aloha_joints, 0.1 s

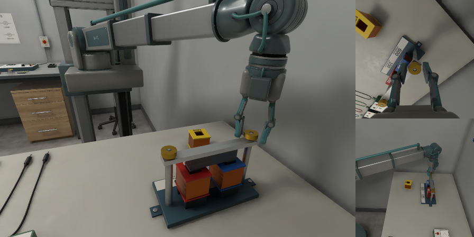R joints -22 96 191 191 0 -96 -107, 825 317 153, 0 0 -100, 77 63 0, 39. Torso joints 610. Camera 1096 37 349, -84 33 -42, 36 93 2
[-0.388, 1.667, 0.191, 0.191, 0.000, -1.671, -1.868, 0.41, 0.610]

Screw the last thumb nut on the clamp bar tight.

[-0.388, 1.667, 0.191, 0.191, -0.002, -1.671, -2.461, 0.41, 0.610]
